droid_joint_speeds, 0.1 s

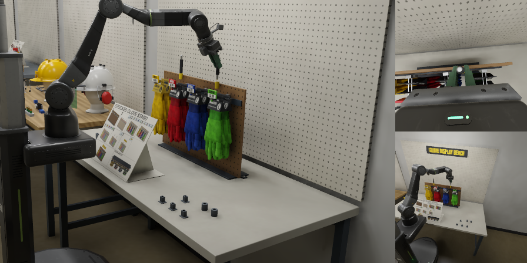R joints 24 36 50 14 64 -27, 681 -298 494, 53 0 -85, 0 -100 0, 15. Torso joints 535. Base. Camera -587 -1922 718, 57 78 -25, 82 -58 4

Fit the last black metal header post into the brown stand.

[0.01, -0.01, 0.06, 0.03, -0.08, -0.03, 1.00, 0.000, 0.000, 0.000, 0.00]
